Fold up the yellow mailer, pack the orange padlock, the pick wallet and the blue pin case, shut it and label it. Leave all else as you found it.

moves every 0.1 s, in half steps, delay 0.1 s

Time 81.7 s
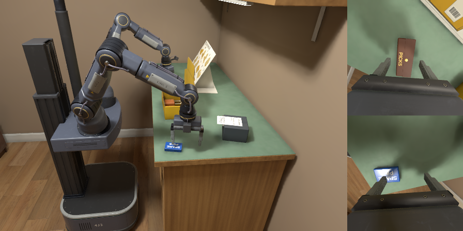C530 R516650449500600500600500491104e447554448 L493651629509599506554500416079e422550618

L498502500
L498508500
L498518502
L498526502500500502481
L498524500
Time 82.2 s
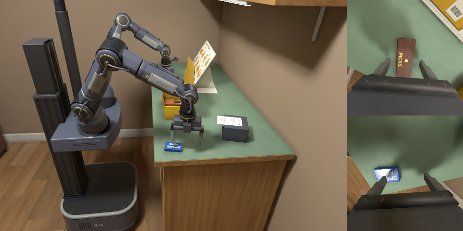C530 R516650449500600500600500491104e447554448 L493653629509599506554500416079e423551618

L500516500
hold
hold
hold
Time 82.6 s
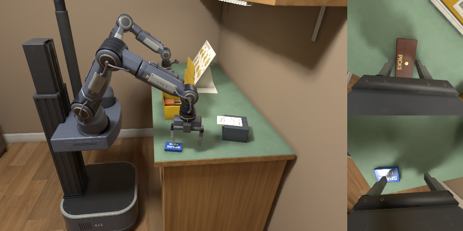C530 R517650449500600500600500491104e447554448 L493657629508599506554500416060e426552619

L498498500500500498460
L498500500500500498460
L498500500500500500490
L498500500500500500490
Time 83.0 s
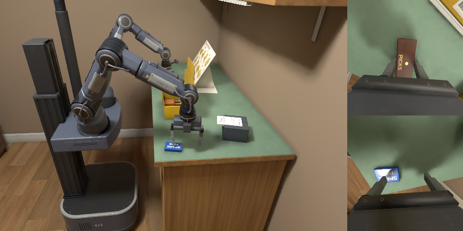C530 R516650449500600500600500491104e447554448 L493657629509599506554500416047e425552619

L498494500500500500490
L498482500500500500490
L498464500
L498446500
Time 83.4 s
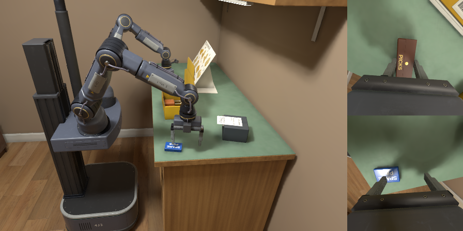C530 R517650449500600500600500491104e447554448 L493656629509599506554500416046e425552618

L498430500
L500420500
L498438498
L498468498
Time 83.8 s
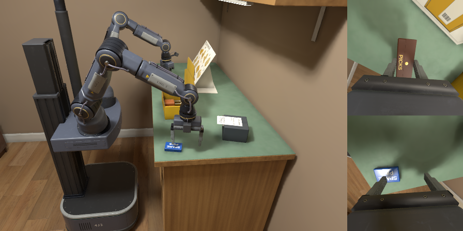C530 R516650449500600500600500491104e447554448 L493642629509599506554500416046e419548616

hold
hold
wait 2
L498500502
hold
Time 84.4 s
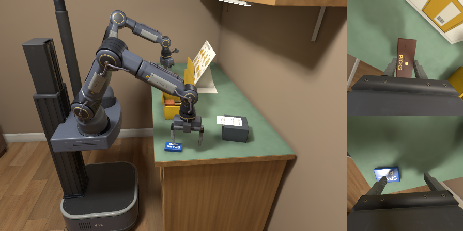C530 R517650449500600500600500491104e447554448 L493638629509599506554500416046e417547616

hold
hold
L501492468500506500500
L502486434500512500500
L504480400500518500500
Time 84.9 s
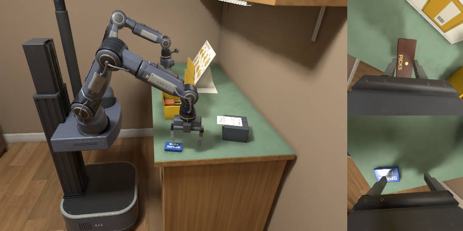C530 R516650449500600500600500491104e447554448 L493638627509599506553500415046e417547615

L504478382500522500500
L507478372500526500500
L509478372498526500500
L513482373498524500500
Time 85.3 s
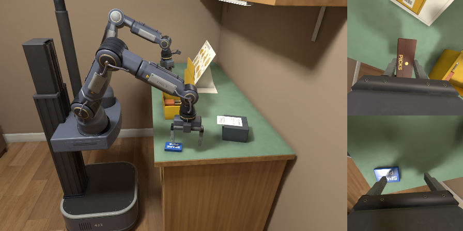C530 R516650449500600500600500491104e447554448 L495634604510599505539501408046e418545610

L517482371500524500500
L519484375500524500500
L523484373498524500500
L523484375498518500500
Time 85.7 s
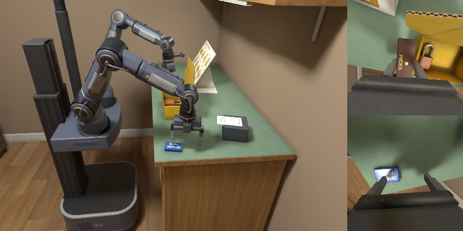C530 R517650448500600500600500491104e447554448 L499630576510599503522501402046e425545604

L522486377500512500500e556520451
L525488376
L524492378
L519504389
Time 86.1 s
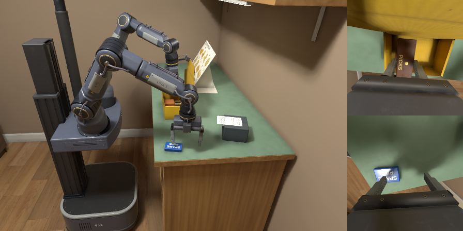C530 R517650448500600500600500491104e447554448 L504628549510600502512501401046e437549592

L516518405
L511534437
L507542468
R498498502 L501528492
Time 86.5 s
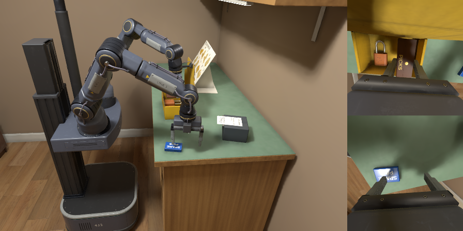C530 R517650448500600500600500491104e447554448 L508632529510600502512501401046e445554579

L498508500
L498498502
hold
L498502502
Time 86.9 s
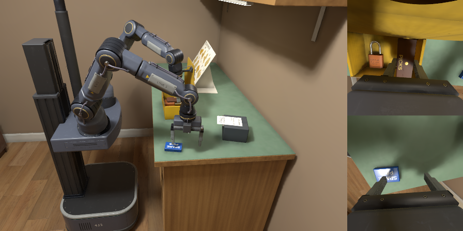C530 R516650448500600500600500491104e447554448 L509635527510599502512500401046e447555577

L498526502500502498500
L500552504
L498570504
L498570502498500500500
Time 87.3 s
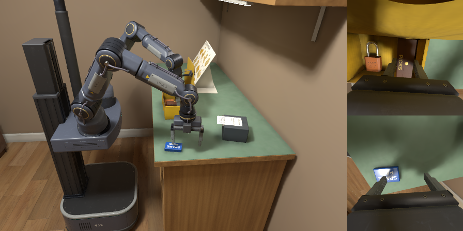C530 R517650448500600500600500491104e447554448 L509645528511599502512500401046e449558577

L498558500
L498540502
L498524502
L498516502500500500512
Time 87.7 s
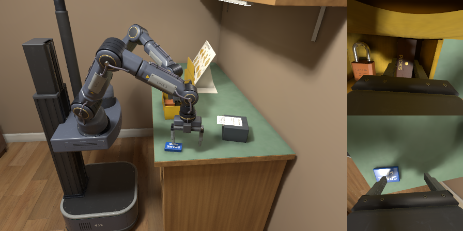C530 R517650448500600500600500491104e447554448 L509655527511599501511500401046e452560576

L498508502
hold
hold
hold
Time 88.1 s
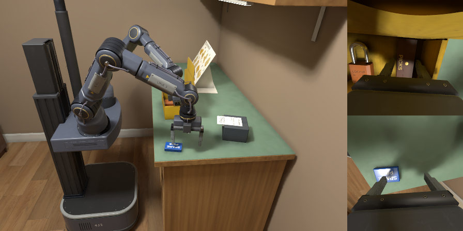C530 R517650448500600500600500491104e447554448 L509656528510599501511500401057e452561575

hold
R467498505 L498486502
R437498509 L498472502
R431496510500502500500 L496452500
R445498509 L498440500
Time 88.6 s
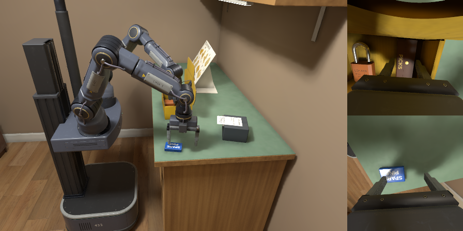C530 R510650449500600500600500491104e443551448 L509654528511599501512500401057e452560576

R469500505500502500500 L500428502e485484513
L497420508500500500487
R498498502 L491420535
L480428565500500502473
